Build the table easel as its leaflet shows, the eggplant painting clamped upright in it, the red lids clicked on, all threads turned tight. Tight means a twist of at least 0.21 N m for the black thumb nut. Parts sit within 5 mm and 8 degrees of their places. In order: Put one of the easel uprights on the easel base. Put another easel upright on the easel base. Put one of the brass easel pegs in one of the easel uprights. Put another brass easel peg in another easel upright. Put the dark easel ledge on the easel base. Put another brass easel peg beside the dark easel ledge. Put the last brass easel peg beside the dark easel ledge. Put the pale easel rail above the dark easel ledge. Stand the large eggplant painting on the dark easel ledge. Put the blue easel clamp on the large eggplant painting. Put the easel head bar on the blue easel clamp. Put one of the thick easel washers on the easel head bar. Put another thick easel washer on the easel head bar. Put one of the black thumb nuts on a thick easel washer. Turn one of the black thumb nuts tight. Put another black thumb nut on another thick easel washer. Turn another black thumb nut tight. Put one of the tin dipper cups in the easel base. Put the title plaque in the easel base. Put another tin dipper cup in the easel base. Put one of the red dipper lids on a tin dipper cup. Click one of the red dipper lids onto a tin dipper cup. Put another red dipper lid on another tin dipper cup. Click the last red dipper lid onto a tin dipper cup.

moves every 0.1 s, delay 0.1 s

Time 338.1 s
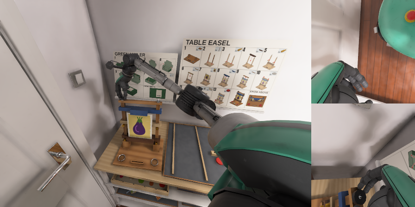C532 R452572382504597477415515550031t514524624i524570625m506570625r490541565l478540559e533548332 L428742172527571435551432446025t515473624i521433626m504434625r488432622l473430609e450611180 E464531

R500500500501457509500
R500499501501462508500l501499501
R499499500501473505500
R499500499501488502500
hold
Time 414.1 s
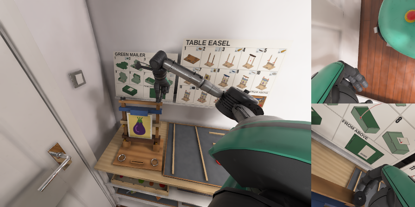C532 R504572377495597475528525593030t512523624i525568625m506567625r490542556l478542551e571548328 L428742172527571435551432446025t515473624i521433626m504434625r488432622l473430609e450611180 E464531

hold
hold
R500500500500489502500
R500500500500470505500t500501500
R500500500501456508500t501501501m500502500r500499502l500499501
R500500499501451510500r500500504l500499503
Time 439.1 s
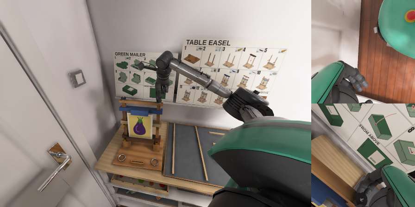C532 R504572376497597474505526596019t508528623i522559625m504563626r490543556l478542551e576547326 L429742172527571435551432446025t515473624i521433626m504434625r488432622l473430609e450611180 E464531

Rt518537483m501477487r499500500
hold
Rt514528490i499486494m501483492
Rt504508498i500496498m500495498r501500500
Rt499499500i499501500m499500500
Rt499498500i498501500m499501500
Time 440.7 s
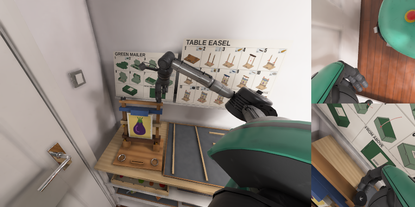C532 R504572376500597474473525593031t514524624i523570625m506570625r490541563l478540558e581546323 L428742172527571435551432446025t515473624i521433626m504434625r488432622l473430609e450611180 E464531

R502500500501447511500r500500502
R500500501501447511500r500500502
R499500501501447511500l501499501
R500500501501447511500
R500500500501452510500
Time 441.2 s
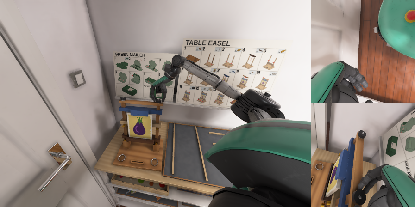C532 R505572376504598479404510528031t514524624i523570625m507569625r490541565l479539560e580549323 L428742172527571435551432446025t515473624i521433626m504434625r488432622l473430609e449611180 E464531

R500500500501471506500
hold
hold
R500499499500500500500
Rt501504500i500496500m500496500
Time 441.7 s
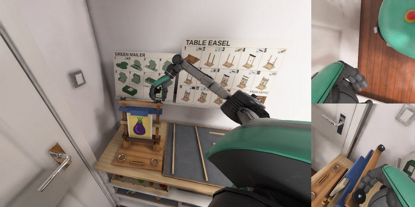C532 R505572376504598481400504502031t514524624i523570625m507569625r490541566l479539560e575550326 L428742172527571435551432446025t515473624i521433626m504434625r488432622l473430609e449611180 E464531

hold
Rt500504500i500496500m500495500
Rt500503500i500501500m500495500
Rt500499500i500499500m499500500
R501500500t502516496i499491498m499493497r500500499l500501498
Rt503528490i498485496m499487494r500500497l500500497
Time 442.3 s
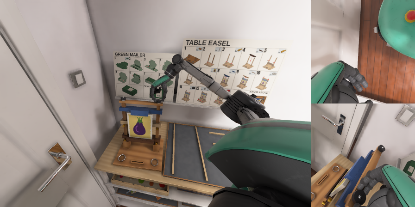C532 R505572376504598481400504502023t515528624i524567625m506565625r490541565l479539559e575550325 L428742172527571435551432446025t515473624i521433626m504434625r488432622l473430609e449611180 E464531

Rt503524491i498487496m500488495l501500497
Rt503527489i498485495m500487494r500500497l501500497
Rt503527489r500500497
Rt503528489l500500498
Ri498484495m499486494r500500497l500500498
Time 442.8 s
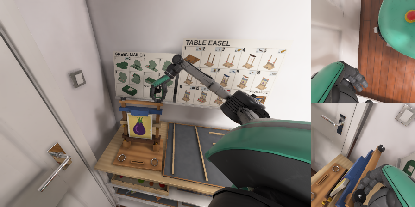C532 R505573376503598481400504502020t515530624i524566625m506564625r490540561l479539555e576550325 L428742172527571435551432446025t515473624i521433626m504434625r488432622l473430609e449611180 E464531

Rt503530487m499485493l500501498
R500499499500507498500i498483494r500501497l500501498
R499499498500518496500t504531487l500501498
R499499498500525495500t505532486i497482494m500484493r500501498
R499499498500527495500i497483494m500484492r500501499l500501499e515491493
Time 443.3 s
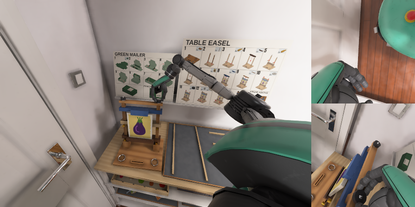C532 R504572376504598480403509525019t510530623i524564625m505564625r490541557l478541552e580549323 L428742172527571435551432446025t515473624i521433626m504434625r488432622l473430609e449611180 E464531

R499499499500521496500t511536483i497482493m500481491r500501499l500501499
Rt514537482m500480490r500501499
Rt516537482r499501499
Rt517537482
hold
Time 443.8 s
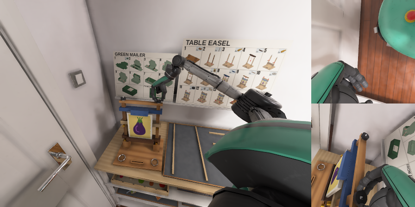C532 R504572375503598479410512541018t507531623i524563624m506565625r489543556l478542551e583547322 L428742172527571435551432446025t515473624i521433626m504434625r488432622l473430609e449611180 E464531

Rt518537481
hold
R499498500
Rt519538481i496483493
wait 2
R500498499499513497500t520539480
R499498499499523495500
R499498500500517497500t522539480
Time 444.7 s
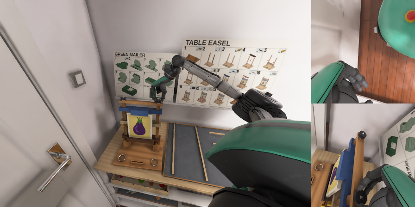C532 R504572375503597477418516554019t507530623i523563624m506565625r489543556l478542551e583547321 L428742171527571435551432446025t515473624i521433626m504434625r488432622l473430609e449611180 E464531

R500498500
hold
hold
Rt516531488i498486495m499484493
Rt507511498i499495499m500494498
Rt500499500i500501500m500501500
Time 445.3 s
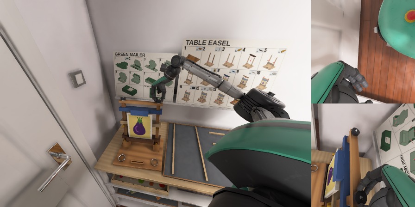C532 R504572375503597477420516558019t506530623i524563625m506565625r489543556l478542551e584547321 L428742172527571435551432446025t515473624i521433626m504434625r488432622l473430609e449611180 E464531

Rt501499500i500502500m500501500
Rt502499500i500502500m500502500
Rt502499500i500502500m500502500
Rt503494500i500506500m500505500r500499501l500499501
Rt506492501i500507501m500505500r501497503
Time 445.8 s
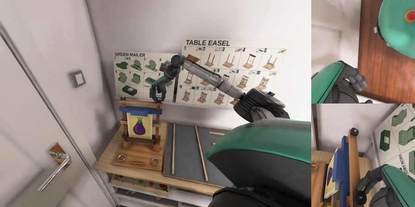C532 R504572375502597477421516559027t507526623i524567625m506569625r490542556l478541551e584547321 L428742172527571435551432446025t515473624i521433626m504434625r488432622l473430609e449611180 E464531

Rt507494501m500503500r500498506l501498505
Rt505499501i500501500m501500500l501499504
Rm500499500r500500503l501498504
Rt501501500r500500502l501499503
Rt501501500r500500502
Rr500500502
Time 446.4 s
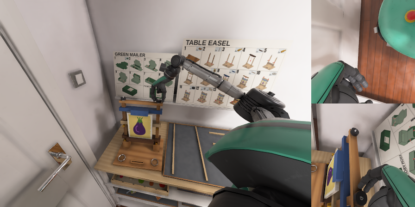C532 R504572375503597477421516559034t514522624i524571625m506571625r490540564l479538558e584547321 L428742172527571435551432446025t515473624i521433626m504434625r488432622l473430609e449611180 E464531

Rr500500502l500500501
Rr500500502l500500501
hold
R500500500l500501501
R500501500
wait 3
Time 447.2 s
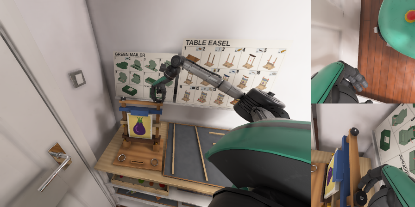C532 R504572375503597477421516559034t514522624i524571625m506571625r490540566l478539559e584547321 L428742172527571435551432446025t515473624i521433626m504434625r488432622l473430609e449611180 E464531

R500497500
R500493501
R498487503
R495481504
R487476504
R477473506500501500500
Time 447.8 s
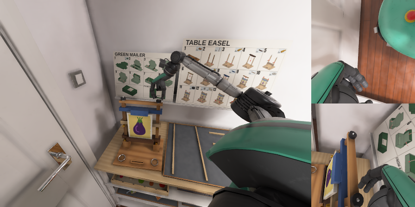C532 R503566377503597477421516559034t514522624i524571625m506571625r490540566l478539559e579546324 L428742172527571435551432446025t515473624i521433626m504434625r488432622l473430609e449611180 E464531

R465476508
R455483509
R446492510
R442501510e449493512
R442509509501500499500
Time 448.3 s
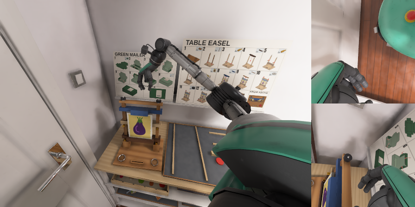C532 R480557381503597476421517559034t514522624i524571625m506571625r490540566l478539559e554544333 L428742172527571435551432446025t515473624i521433626m504434625r488432622l473430609e449611180 E464531

R446514508
R454517505501501500500
R464516503
R476512501
R486508500
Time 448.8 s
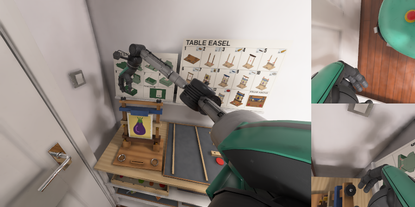C532 R455564384504597476422518560034t514522624i524571625m506571625r490540566l478539559e534543333 L428742172527571435551432446025t515473624i521433626m504434625r488432622l473430609e450611180 E464531

R494504500501500500500
hold
hold
hold
R500503499t501502500m500499500
R500505498t501508499i500497500m500496499r500500499l500500499
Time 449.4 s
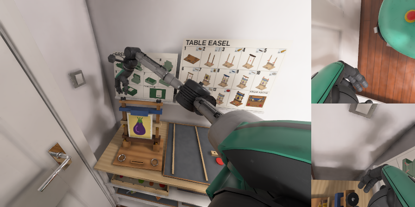C532 R453566384504597477422517560034t515522624i524571625m506571625r490540566l478539559e533544333 L428742172527571435551432446025t515473624i521433626m504434625r488432622l473430609e449611180 E464531

R501508497t500502500i500500501m500499500r500500501l501500500
R501510496500500501500t501508499i499496500m500496499r500500499l501500499
R501511497t500497500i500499500m500501500r500500501l500500501
R500510498
R499507498t499495501i500501500
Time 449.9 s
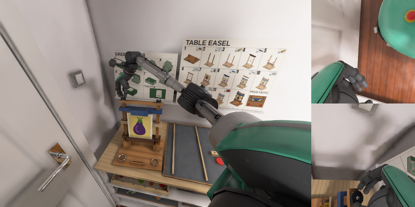C532 R453571382503597477422516560026t515527624i523568625m506568625r490540566l479539559e536547333 L428742172527571435551432446025t515473624i521433626m504434625r488432622l473430609e449611180 E464531

R499505499i500501500
hold
R501501500
hold
hold
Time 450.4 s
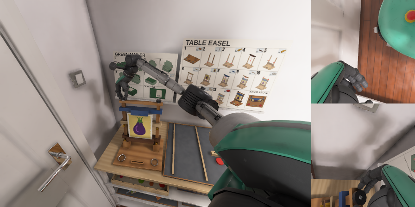C532 R453573382503597477422516560031t515524625i524569625m506570625r490540566l478539560e536548333 L428742172527571435551432446025t515473624i521433626m504434625r488432622l473430609e449611180 E464531

Rt500504500i500497500m500498500
Rt500506500i500495500m500496500
Rt500506500i500495500
Rt500501500i500499500m500496501
Rt501508498i500496499m500498499r500500499
Rt502524492i498488496m500490496r500500497l501500498
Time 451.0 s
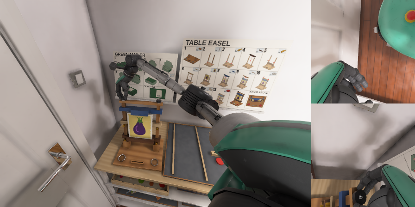C532 R453573382503597477422516560024t515528625i524566626m506566625r490540566l478539560e536548333 L428742172527571435551432446025t515473624i521433626m504434625r488432622l473430609e449611180 E464531

Rt504537483i497481493m500484492
Rt503530488i498484495m500487494r500500497l501500497
Rr500500497
Rm499486494r500500497l501500497
Rt503531487i497483495r500500497
Rt504535484i497481493m499484493r500500497l500500498
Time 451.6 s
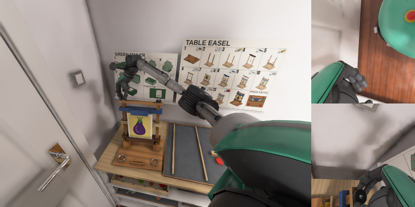C532 R453573382503597477422516560021t515530624i525565625m506565625r490540561l479539556e536548333 L428742172527571435551432446025t515473624i521433626m504434625r488432622l473430609e449611180 E464531

Rt505539481i496479492m499482492r500501497l500500498
R499499500500502500500t505540480i496478492m500481491l500500498
R499499500500511498500r500501498l500501498
R499499499500521496500t504536483i497480493m500484493
R499499499500527495500t506540480i496479492m499482492r500501499l500501499e497494501
